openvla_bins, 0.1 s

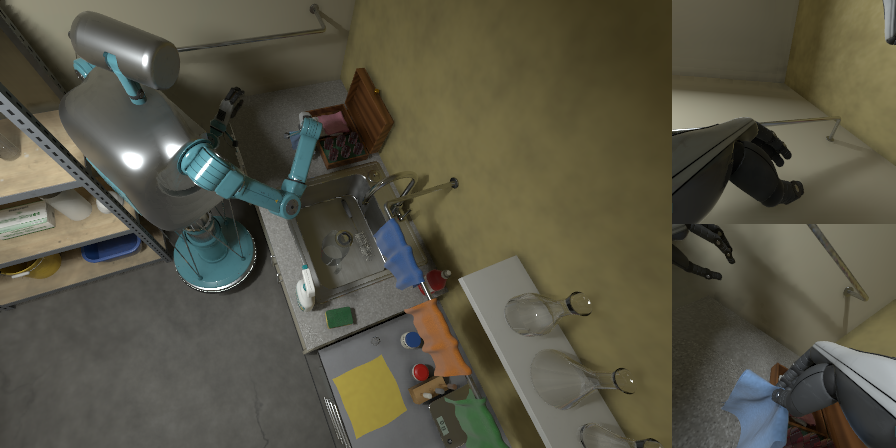R -137 -384 1368, -16 25 95, -4 -97 25, 0, tips 16 44 122, 17 58 126, 4 51 123. L -393 -523 1362, 45 -73 51, -20 47 86, 34, tips 15 -22 124, 21 -71 126, 4 -71 126. Base. Camera 1278, 15 -39 -91

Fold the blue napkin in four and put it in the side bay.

128 126 126 128 130 130 0 128 128 128 128 128 128 128 128 128 128 128 128 128 128 128 89 128 128 128 128 128 128 128 128 128 128 128 128
